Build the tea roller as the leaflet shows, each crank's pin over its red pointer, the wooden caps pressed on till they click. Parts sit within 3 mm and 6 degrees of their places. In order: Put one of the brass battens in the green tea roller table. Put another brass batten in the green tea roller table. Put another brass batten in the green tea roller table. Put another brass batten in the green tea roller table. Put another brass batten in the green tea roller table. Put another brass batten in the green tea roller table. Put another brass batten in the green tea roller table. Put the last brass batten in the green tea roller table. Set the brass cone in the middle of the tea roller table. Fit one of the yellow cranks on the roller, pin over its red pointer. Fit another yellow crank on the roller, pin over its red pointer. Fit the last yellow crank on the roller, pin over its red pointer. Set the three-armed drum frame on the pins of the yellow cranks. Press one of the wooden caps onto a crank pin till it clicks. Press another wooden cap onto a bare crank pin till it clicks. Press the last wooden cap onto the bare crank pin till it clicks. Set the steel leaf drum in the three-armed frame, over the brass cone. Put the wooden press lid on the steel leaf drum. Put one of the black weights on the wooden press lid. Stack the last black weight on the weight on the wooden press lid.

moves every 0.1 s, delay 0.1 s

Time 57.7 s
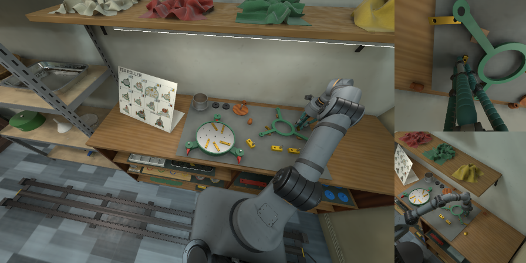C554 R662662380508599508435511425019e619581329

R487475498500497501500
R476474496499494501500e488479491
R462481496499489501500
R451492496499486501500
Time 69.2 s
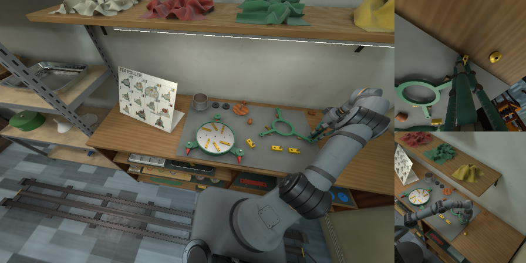C554 R673663358501600500593499464019e630582319

R504492502
R500483501
R494473500500499500500
R485470500
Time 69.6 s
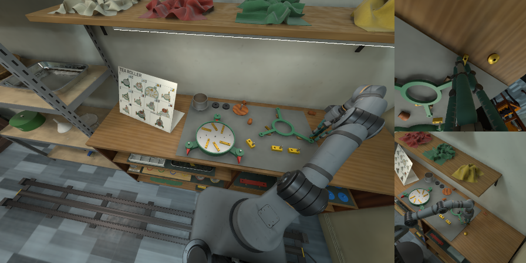C554 R674659359501600500593499464019e630583320

R471479500500498500500e483470490
R457491499499497500500
R448497498500497501500
R445498499500497501500
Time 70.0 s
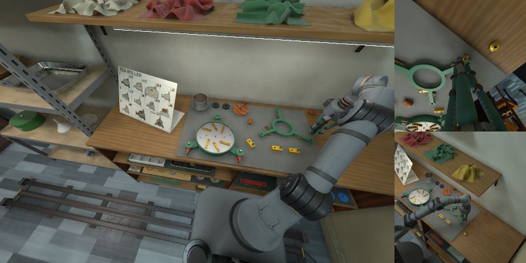C554 R663650360502600500594499467019e622571316

R444499499499496501500
R444499499499496501500
R445499498499497501500
R445499498500497501500
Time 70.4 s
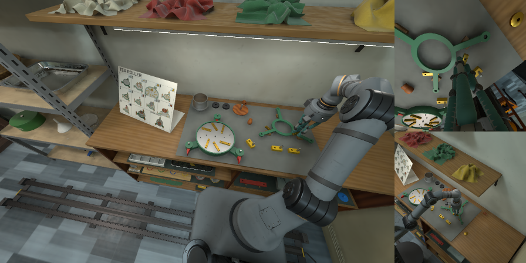C554 R639650359502600500596498472019e609559311

R445498499500496501500
R444498500499496501500
R444499500499496501500
R445499500499496501500
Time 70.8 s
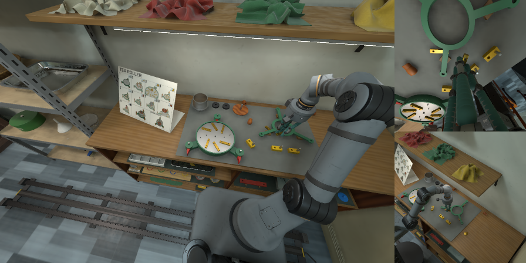C554 R615649359501600501597499477019e596552308

R446498499500497501500e478495496
R445498499500497501500
R445498499500496501500
R445499500499496501500
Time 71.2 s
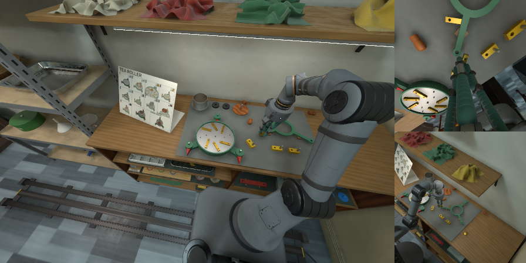C554 R591648359501600501598499482019e586549306

R445499500499497501500
R445498500500497501500
R445498499500496500500
R447498500500496500500
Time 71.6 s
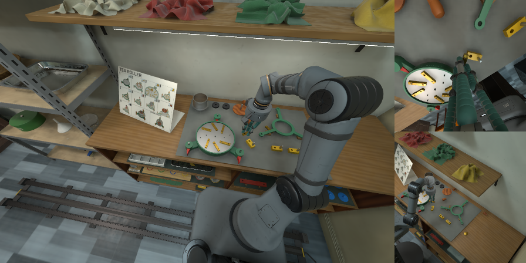C554 R567648359501600500599499487019e575547307

R453499500500497501500
R462501500500498501500
R475505500500498501500
R488510500
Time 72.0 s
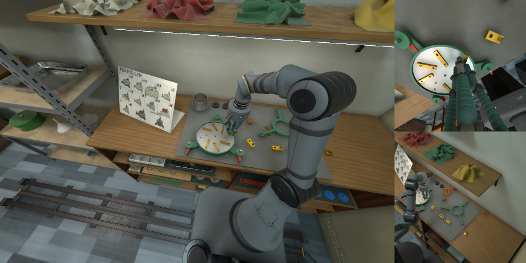C554 R546648359501600500600499492019e565547310

R496510500
R500506500
R501502500
hold
